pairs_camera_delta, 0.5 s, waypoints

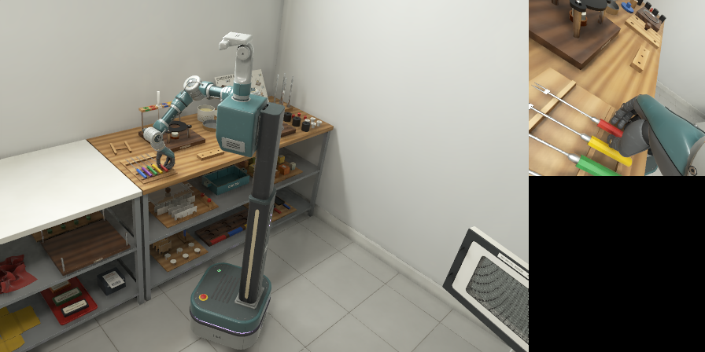R -539 -55 2302, -30 84 45, 71 -12 70, 19, tips 15 30 124, 21 64 126, 4 63 125, -13 64 122, -28 66 110. Base. Camera 2037, 11 -85 -52

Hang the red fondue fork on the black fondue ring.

position x=+0 y=+0 z=+0 rotation rx=-0.1 ry=+0.0 rz=+0.0 grip=-19 thumb thumb_x=+0 thumb_y=+5 thumb_z=+0 index index_x=+0 index_y=-8 index_z=+0 middle middle_x=+0 middle_y=-5 middle_z=+0 ring ring_x=+1 ring_y=-9 ring_z=-1 little little_x=+0 little_y=-9 little_z=+0 | base forward=+0 left=+0 turn_left=+0.0
